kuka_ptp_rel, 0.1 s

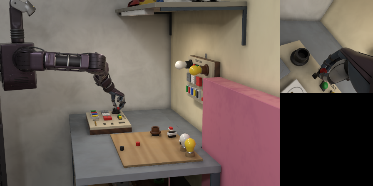R joints 87 23 -111 97 44 -63 91, 553 -20 88, 1 0 -100, 100 2 1, 9, tips 12 29 105, 20 50 105, 5 50 106, -9 36 47, -18 35 42. Torso joints 716. Base. Camera -164 -2043 564, 38 91 -18, 92 -39 -2

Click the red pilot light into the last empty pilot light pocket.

PTP_REL {A1 -0.76, A2 -0.19, A3 -0.03, A4 -0.01, A5 -1.63, A6 -0.65, A7 1.78}
GRIP(0.0)
